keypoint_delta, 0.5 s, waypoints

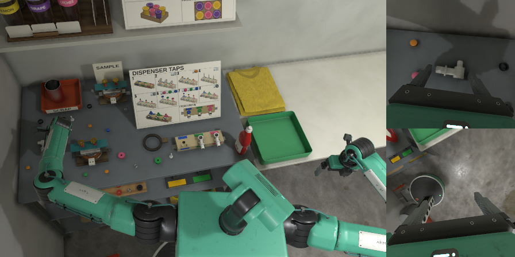R 672 1112 504, 0 100 0, 100 0 0, 110. L -596 1421 737, -58 81 -6, -11 0 99, 87. Base. Camera 1453, 8 85 52, 100 -10 0

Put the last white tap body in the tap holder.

R500500499501500501501500501 L499513500502502500502502500 B500500500
